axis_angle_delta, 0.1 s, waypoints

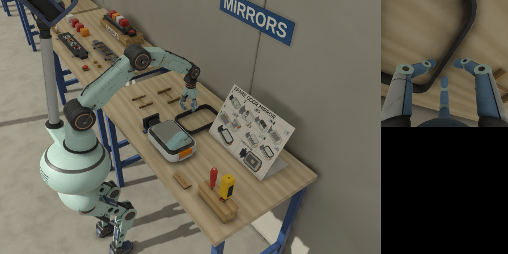R 587 -42 40, 0 0 -100, 5 100 0, 40, tips 0 -28 147, 24 14 146, -24 14 146. Base. Camera -393 -1263 1241, 48 59 -65, 79 -61 2

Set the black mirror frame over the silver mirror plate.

position: 0.0 0.0 -0.5; rotation: 0.03 -0.07 -1.00 0.6; gripper: 4.0; thumb: 0.0 0.0 0.1; index: 0.0 0.0 0.0; middle: 0.0 0.0 0.0
base: 0.0 0.1 0.0
